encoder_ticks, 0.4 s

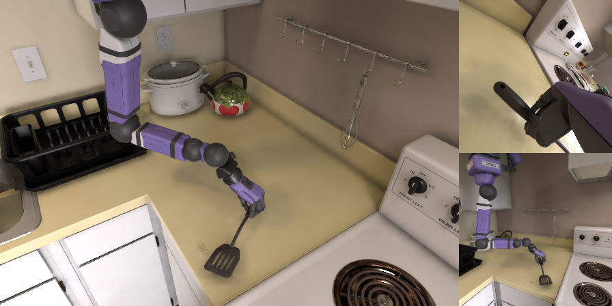R joints 35 -19 112 2 -54 -4, 299 -200 48, -1 -5 -100, 83 -55 2, 16, tips 17 31 122, 21 63 123, 3 61 123, -12 59 119, -28 58 108. Torso joints 597. Base. Camera 66 -903 850, 18 77 -61, 97 -23 -1
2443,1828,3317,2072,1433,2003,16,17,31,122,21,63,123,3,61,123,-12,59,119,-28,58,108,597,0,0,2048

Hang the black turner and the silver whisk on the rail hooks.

2328,1871,3379,2227,1457,1793,2,17,58,109,20,48,119,5,53,120,-12,55,118,-27,58,108,597,0,0,2048
